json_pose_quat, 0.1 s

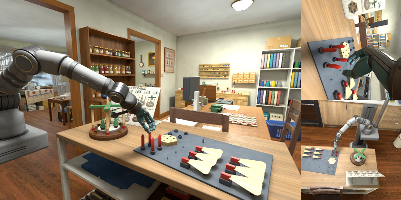R 394 -514 957, 6 -49 -87, 99 12 0, 26, tips 13 20 105, 20 58 105, 6 59 105. Base. Camera -148 -849 1190, 84 52 -16, 53 -85 0
{"arm": {"position": [0.394, -0.514, 0.957], "rotation": [0.192, 0.640, 0.725, -0.170], "gripper": 0.026, "thumb": [0.013, 0.020, 0.105], "index": [0.020, 0.058, 0.105], "middle": [0.006, 0.059, 0.105]}, "base": [0.000, 0.000, 0.000]}

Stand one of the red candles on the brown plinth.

{"arm": {"position": [0.392, -0.525, 0.950], "rotation": [0.194, 0.638, 0.724, -0.176], "thumb": [0.013, 0.020, 0.104], "index": [0.020, 0.059, 0.105]}}
